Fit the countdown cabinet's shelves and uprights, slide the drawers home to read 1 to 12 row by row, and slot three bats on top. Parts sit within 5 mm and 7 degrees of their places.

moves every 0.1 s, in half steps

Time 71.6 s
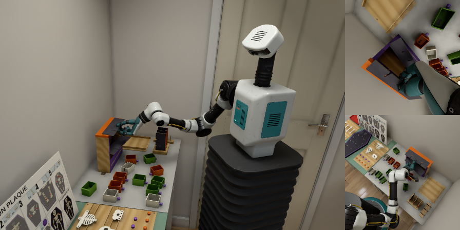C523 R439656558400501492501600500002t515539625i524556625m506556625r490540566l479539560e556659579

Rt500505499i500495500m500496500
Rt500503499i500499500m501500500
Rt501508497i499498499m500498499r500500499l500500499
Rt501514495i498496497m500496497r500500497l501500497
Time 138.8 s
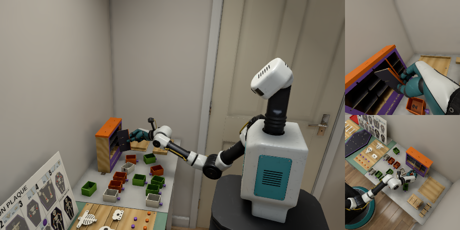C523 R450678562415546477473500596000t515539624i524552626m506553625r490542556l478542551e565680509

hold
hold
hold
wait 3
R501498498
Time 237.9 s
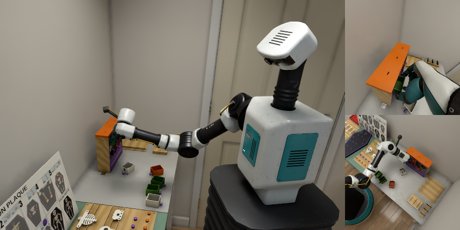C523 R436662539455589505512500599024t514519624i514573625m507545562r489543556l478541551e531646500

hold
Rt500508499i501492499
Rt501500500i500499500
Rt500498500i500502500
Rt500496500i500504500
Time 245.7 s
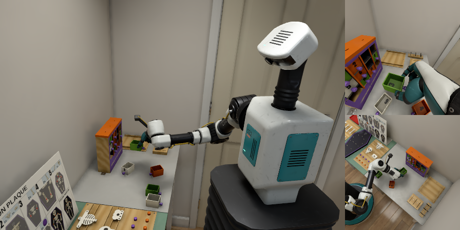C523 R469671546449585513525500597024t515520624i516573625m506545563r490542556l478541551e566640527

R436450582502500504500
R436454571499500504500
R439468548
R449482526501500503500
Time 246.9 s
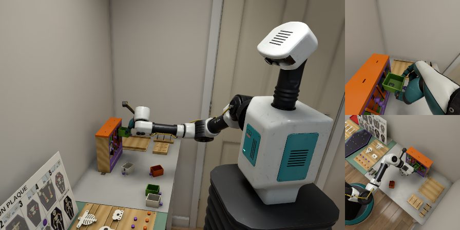C523 R451662562447584514526500597024t515520624i516573625m506545562r490543556l478541551e549639523

R489498498
R492496494
R494496494
R496496495500496500500
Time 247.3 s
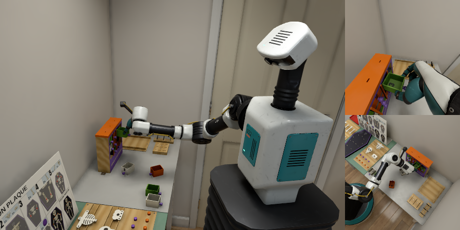C523 R449662561447584514526500597024t515520624i516573625m506545562r490543556l478541551e547640520

R498496499500492500500
R498496503502488501500
R498496506501484503500
R496496509499484502500
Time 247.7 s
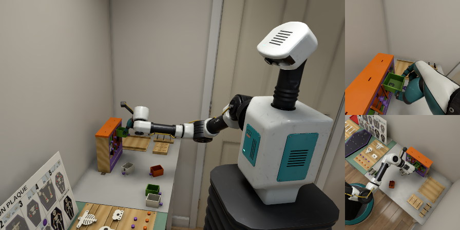C523 R448663562446583511519500598024t515520624i516574625m506545562r490543556l478541551e549639523

R494496508500486500500
R494496506500492500500
R492496502
R484496502
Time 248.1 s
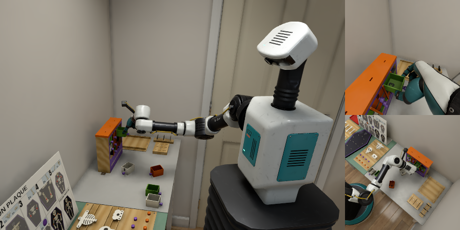C523 R447662563445583507513500599024t515520624i516574625m506545562r490543556l478541551e550637525

R478498500
R476498501
R476496501
R477496502
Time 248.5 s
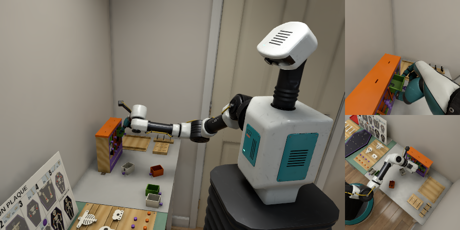C523 R442663564445583507513500599024t515520624i516574625m506545562r490543556l478541551e544639520

R481496500
hold
R497496498
hold
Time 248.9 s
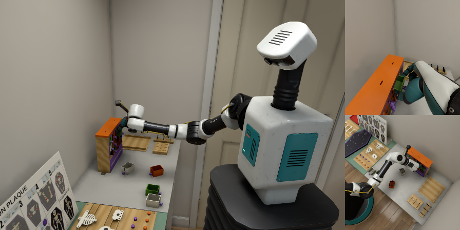C523 R439663564445583507513500599024t515520624i516574625m506545562r490543556l478541551e541639518

hold
hold
Rt501508499i500492499
Rt500499500i500499500
Rt500498500i500502500
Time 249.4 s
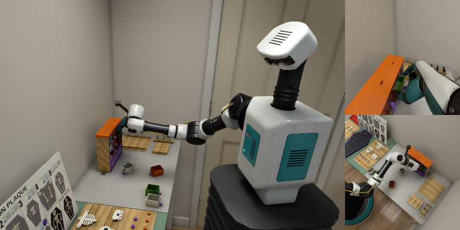C523 R439663564445583507513500599026t515518624i515575626m506545562r490543556l478541551e541639518

Rt500496500i501504500
Rt500495500i500506500m500499503r500499502l500499501
Rm500499507r500497503l501498505
Rm500499509r500498506l500499504
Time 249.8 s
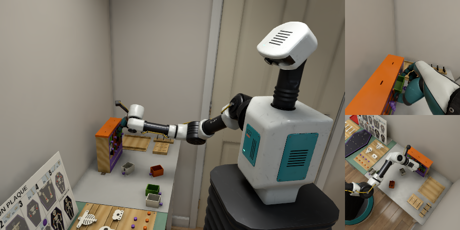C523 R439663564445583507513500599033t515514624i515580626m506544567r490541558l478540553e541639518

Rm500499507r500499504l500499503
R514500497501500498500m500500505r500500502l500499504
R533508498501502496500r500501504l501499504
R548516508501506496500l501500504
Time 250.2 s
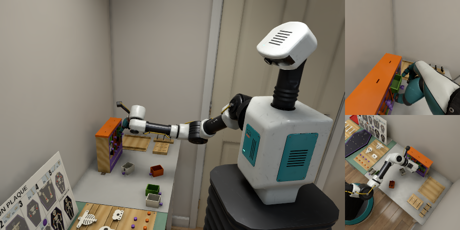C523 R443664564446584507514500599034t515513624i515581626m506543573r490541563l479539558e543639519

R549520528499510497500m500500501
R531518537499512497500r500500502
R502512537498510499500
R476504522r500499501
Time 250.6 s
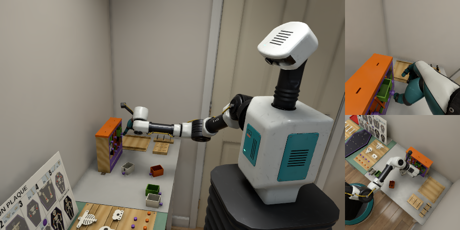C523 R447668571448585510520500598034t515513624i515581626m506543574r490541566l479539560e546638522

R465500510
R470498502
R484496499
hold
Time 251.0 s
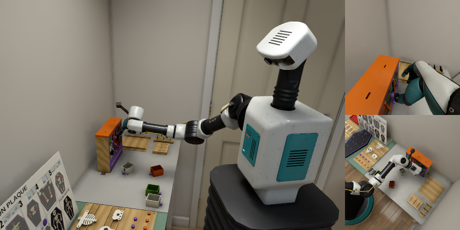C523 R442668572448585510520500598034t514513624i515581626m506543574r490540566l479539560e539638517

hold
Rt501501500
hold
hold
R523496494
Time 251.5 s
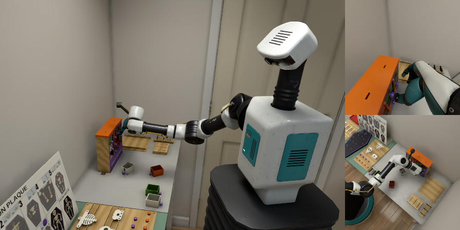C523 R442668572448585511520500598034t514513624i515581626m506543574r490540566l479539560e539638517

R545496487502494497500t501501500i500499500
R553502470505476489500t500506500i500494500m500500499r500500499l500500499
R545506453507458478500t501511499i501489499m500500497r500500497l500500497
R534512441510444473500t500499500i500500499m500500501r499500500l500499500
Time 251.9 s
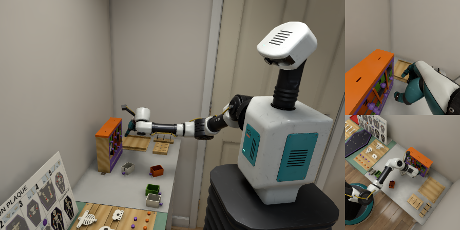C523 R450669567453588506507496600026t515518624i515575626m506543573r490540565l479539559e552637526

R523512436512440472500t500496500i500504500m500500501l500500501
R519514436513436473500r500500502
R517514434513436473500
R519514436514436476500
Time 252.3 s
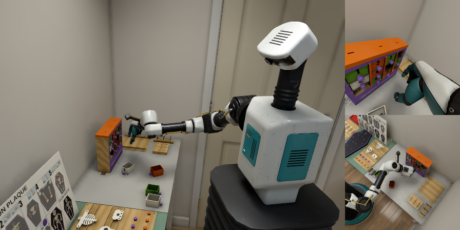C523 R455673555469595499465490593032t515514624i515579625m506543574r490540566l479539560e561631533

R520514434515436477500
R520514434517436478500
R520514434518438481500
R521514432517436482500
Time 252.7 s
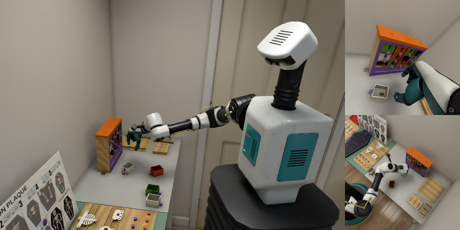C523 R460676542484599500427488568032t515514624i515579625m506543574r490540566l479539560e566625538

R521516432518436483500
R520516429520434484500
R520518429519436489500
R523516429519434489500
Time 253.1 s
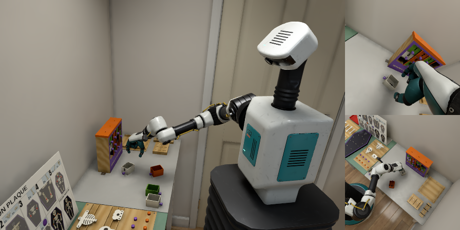C523 R465680530492599509405490528032t515514624i515579625m506543574r490540566l479539560e570622539

R525518430520436492500
R524516427521434494500
R524518427519436496500
R525518430519436500500
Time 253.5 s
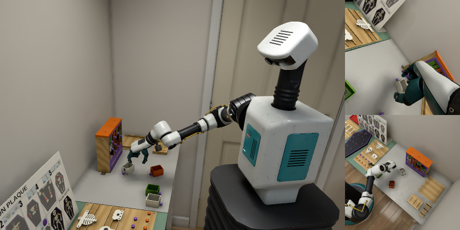C523 R470684516490598519402494484032t515514624i515579625m506543574r490540566l479539560e573625538

R527518429518436502500
R533520428518436505500
R536520428518436509500
R542520429518438512500
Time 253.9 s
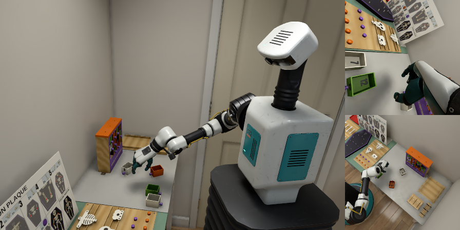C523 R476688503477594524418495443032t515514624i515579625m506543574r490540566l479539560e579631535

R546520430519438515500
R551520433518442517500
R555520435516444520500
R554518440515450522500
